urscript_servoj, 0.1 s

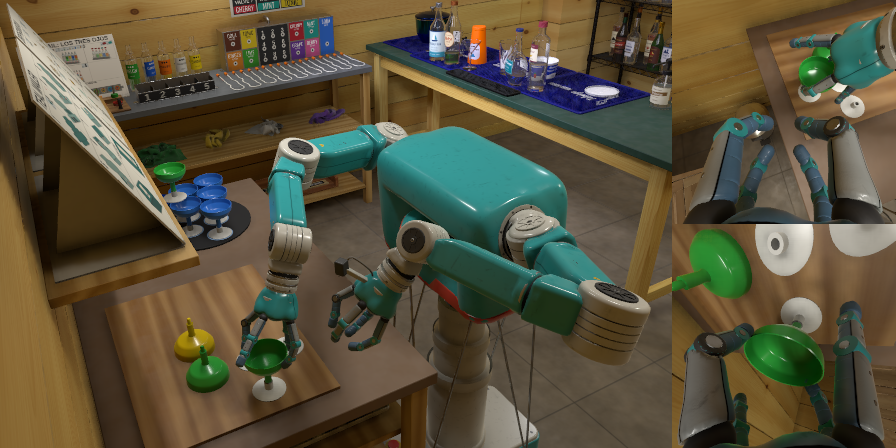R joints 110 9 -87 59 89 -62 -45, 561 134 99, 40 23 -89, -52 86 -1, 80, tips 0 -50 123, 79 0 121, 0 43 123, -78 0 122. L joints 81 87 -54 136 -102 70 12, 452 246 184, 61 -20 -77, 29 -84 45, 36, tips 0 25 123, 24 0 123, 0 -25 123, -24 0 123. Torso joints 320. Base. Camera 802 993 871, -37 -79 -49, -89 45 -5
servoj([1.9253, 0.1614, -1.5183, 1.0310, 1.5584, -1.0869, -0.7906]) # right
rq_move(94) # right
set_thumb([0.000, -0.050, 0.123]) # right
set_index([0.079, 0.000, 0.121]) # right
set_middle([0.000, 0.043, 0.123]) # right
set_ring([-0.078, 0.000, 0.122]) # right
servoj([1.4156, 1.5104, -0.9344, 2.3731, -1.7862, 1.2209, 0.2052]) # left
rq_move(182) # left
set_thumb([0.000, 0.025, 0.123]) # left
set_index([0.024, 0.000, 0.123]) # left
set_middle([0.000, -0.025, 0.123]) # left
set_ring([-0.024, 0.000, 0.123]) # left
set_torso([0.320])
set_base([0.000, 0.000, 0.0000])

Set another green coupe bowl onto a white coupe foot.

servoj([1.9250, 0.1621, -1.5170, 1.0284, 1.5595, -1.0879, -0.7950]) # right
rq_move(83) # right
set_thumb([0.000, -0.053, 0.123]) # right
set_index([0.081, 0.000, 0.120]) # right
set_middle([0.000, 0.046, 0.123]) # right
set_ring([-0.077, 0.000, 0.122]) # right
rq_move(183) # left
